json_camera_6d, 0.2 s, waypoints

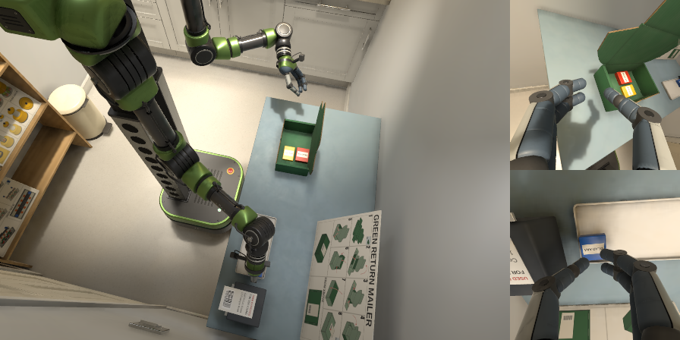R 7 340 1096, 4 42 91, 19 -89 40, 16, tips 0 -17 145, 12 16 147, -12 16 147. L 187 -334 1307, 50 81 30, -53 56 -64, 26, tips 0 22 146, 12 -21 147, -12 -21 147. Base. Camera 2105, 1 -41 -91
{"right": {"position": [0.007, 0.340, 1.096], "rotation": [-0.981, -0.156, 0.115, 0.189, -0.895, 0.405], "gripper": 0.016, "thumb": [0.000, -0.017, 0.145], "index": [0.012, 0.016, 0.147], "middle": [-0.012, 0.016, 0.147]}, "left": {"position": [0.187, -0.334, 1.307], "rotation": [0.685, -0.158, -0.712, -0.532, 0.560, -0.636], "gripper": 0.026, "thumb": [0.000, 0.022, 0.146], "index": [0.012, -0.021, 0.147], "middle": [-0.012, -0.021, 0.147]}, "base": [0.000, 0.000, 0.000]}

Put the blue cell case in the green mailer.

{"right": {"position": [0.006, 0.354, 1.125], "rotation": [-0.982, -0.162, 0.101, 0.189, -0.895, 0.404], "gripper": 0.016, "thumb": [0.000, -0.017, 0.146], "index": [0.012, 0.016, 0.147], "middle": [-0.012, 0.016, 0.147]}, "left": {"position": [0.187, -0.334, 1.307], "rotation": [0.685, -0.158, -0.712, -0.532, 0.560, -0.636], "gripper": 0.026, "thumb": [0.000, 0.022, 0.146], "index": [0.012, -0.021, 0.147], "middle": [-0.012, -0.021, 0.147]}, "base": [0.000, 0.000, 0.000]}
